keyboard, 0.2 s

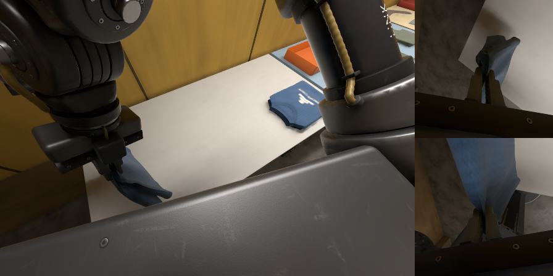R -184 264 78, -24 92 -30, 61 38 69, 7. L -344 264 218, -23 93 -30, 62 38 69, 7. Base. Head -15 60. Camera 1491, 0 87 50, 100 0 0

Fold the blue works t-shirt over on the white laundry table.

R> a8 s18 k2 q2 j2 x2 L> a12 s24 k1 q2 j2 x3
